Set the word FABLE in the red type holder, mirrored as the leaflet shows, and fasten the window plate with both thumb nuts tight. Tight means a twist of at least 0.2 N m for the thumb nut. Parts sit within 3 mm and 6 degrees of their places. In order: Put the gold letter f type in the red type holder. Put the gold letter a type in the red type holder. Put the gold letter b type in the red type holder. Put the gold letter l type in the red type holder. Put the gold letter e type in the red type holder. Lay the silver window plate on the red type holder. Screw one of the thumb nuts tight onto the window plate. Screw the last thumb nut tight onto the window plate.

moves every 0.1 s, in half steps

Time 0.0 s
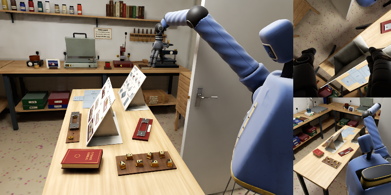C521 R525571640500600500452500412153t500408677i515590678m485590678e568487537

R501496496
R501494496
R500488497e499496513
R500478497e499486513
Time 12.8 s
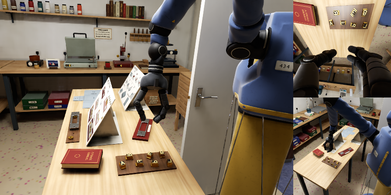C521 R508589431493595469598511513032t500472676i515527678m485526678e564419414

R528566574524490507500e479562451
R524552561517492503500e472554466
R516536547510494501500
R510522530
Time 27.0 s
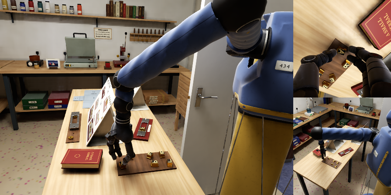C521 R478639430497600503428495569032t500472677i515527678m485526678e554486380

hold
hold
hold
R503506500500498500500
R504516501500496500500
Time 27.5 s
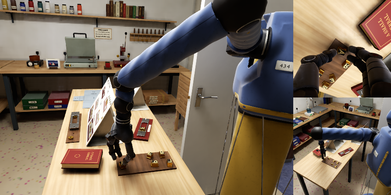C521 R478639430497600503428495569032t500472677i515527678m485526678e554486380

R504524501500496500500
R504528501
R504522501
R504510501499500501500
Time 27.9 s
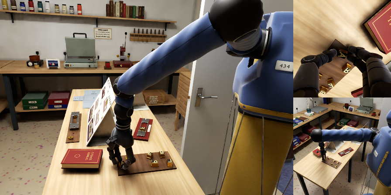C521 R479645430497600503426496568032t500472677i515527678m485526678e553492379

R504502501
hold
hold
hold
Rt500505500i500492500m500495500
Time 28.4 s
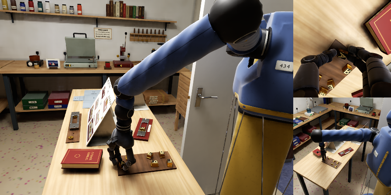C521 R479646430497600503426496568032t500472677i515527678m485526678e553492379

Ri500490500
R501496501t500505500i500495500m500495500
Rt500505500i500495500m500500499
Rt500503499i500499499m500497499
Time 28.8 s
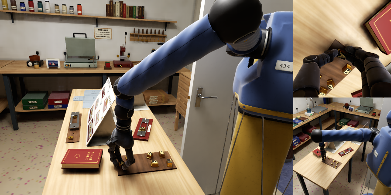C521 R479646430497600503426496568022t500477677i515519678m485523678e553492379

Rt500507497i500495498m500494498
Rt500509496i500493497m500489497
Rt500510496m500489497
R503490500i500495499m500488497
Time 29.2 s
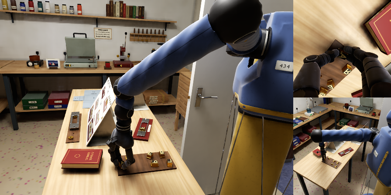C521 R479646430497600503426496568016t500480676i515513676m485523678e553492379

R503478500e494488506
R507456516497506503500m500487496e494462511
R513428538492520506500t500509497i500499500
R520424568479536510500m500486496
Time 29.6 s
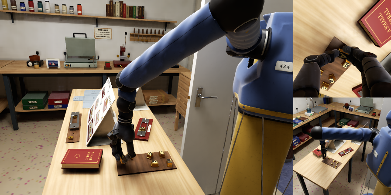C521 R479640433495600501429496571014t500480676i515510675m485523679e553483382

R525444593463550517500
R528470596458552517500e402490569
R523484579462546510500e409528557
R518490564469540506500e407522571
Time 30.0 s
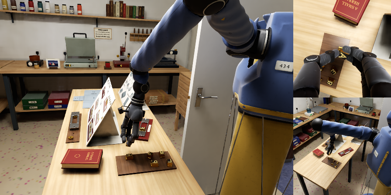C521 R484629452480595477462514591014t500480676i515510675m485523679e535477395

R520492559470538504500e394502598
R523492571470546496500
R524492589470558484500
R525494599472566477500
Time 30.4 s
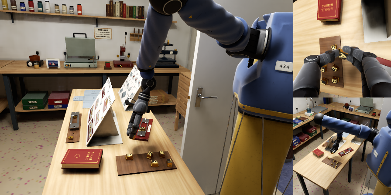C521 R488628468472590466498535594014t500480676i515510675m485523679e513476419

R528498610477576466500
R531498616484582456500e443504593
R530498606499576456500e476494544
R524500595514566455500e507506484
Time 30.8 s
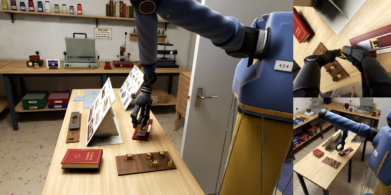C521 R494629492480593470560536572014t500480676i515510675m485523679e500475438

R520504588524562456500e520526452
R520510593531560458500
R520518593534554463500i500499500m500485495
R516524578525542475500
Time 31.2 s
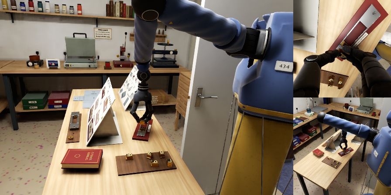C521 R499632513502600493592500539014t500480676i515510675m485523679e502483431

R511526554517526486500
R507520530510514493500
R506512508504506499500
R503504500503502500500
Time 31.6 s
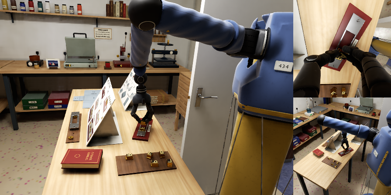C521 R501638520509600500596491526014t500480676i515509675m485523679e500489432

hold
R501498501
R503500503
hold
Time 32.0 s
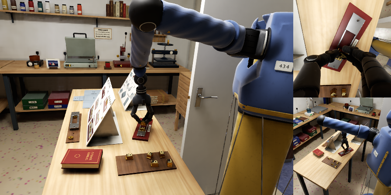C521 R501638520509600501596491525014t500480676i515509675m485523679e500490431

hold
hold
hold
R501500501500500506500
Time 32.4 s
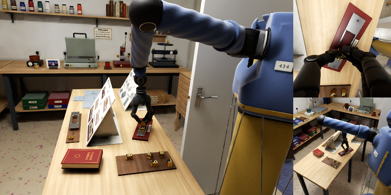C521 R501638520508600501596492525014t500480676i515509675m485523679e500490431

R501504501501500510500
R503506500501500513500
R506506497501500513500
R507506499501500513500
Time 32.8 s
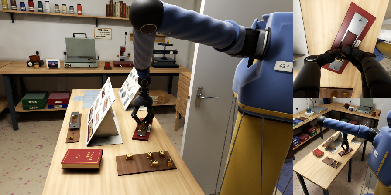C521 R501641520500600502597500525013t500480676i515509675m485523679e501491430

R506506497501500510500
R506506497501500507500t500508498m500484494
R504508499
R503508500
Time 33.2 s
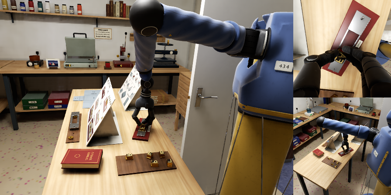C521 R501643519495600503597504525014t500480676i515509675m485522679e501493429

R506504500
R508500500499500499500
R506500500499500490500
R497502500497500480500
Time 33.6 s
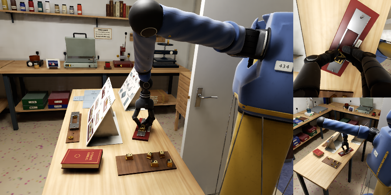C521 R501644519500600502597499525014t500479677i515509675m485522678e501494429

R494500500496500482500
R496498501497500489500
hold
hold
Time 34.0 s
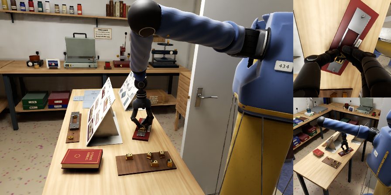C521 R501644519508600500596492525014t500480677i515509675m485522678e499494431

R501498501t500508498m500488496
R501496501501500499500t500503499m500495499
Rt500499500m500501500
R501494501t500498500i500502500m500502500
R501484501t500497500i500504500m500502499
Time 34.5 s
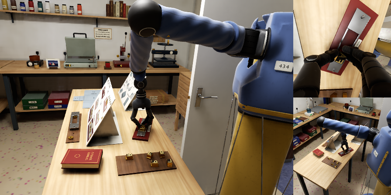C521 R500644519509600501596491525016t500478677i515509675m485525679e500494431

R500470497499502501500t500496499i500505500m500503499e503476500
R500446480496508504500t500495500i500513502m500504500e513450493
R499426459496518510500t500496500i500513502m500501500e530430479
R499436428489534523500i500511502
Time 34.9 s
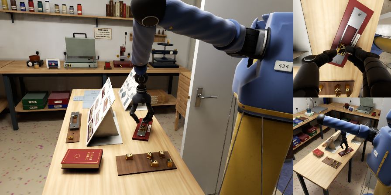C521 R499633514505600498598496519028t500473677i515520677m485527678e504483428

R504456400480548531500
R514476387477556528500t500499500i500503501
R524490385477562520500
R535498388480564508500
